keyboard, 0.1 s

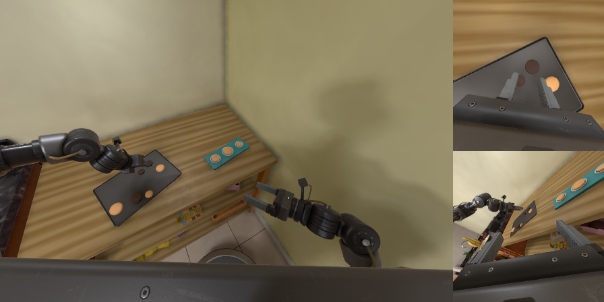R 97 491 225, -85 17 50, 50 57 65, 110. L -402 578 398, -8 87 50, 99 0 15, 41. Base. Camera 647, 0 77 64, 100 0 0

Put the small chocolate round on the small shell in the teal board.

L> a2 f7 s1
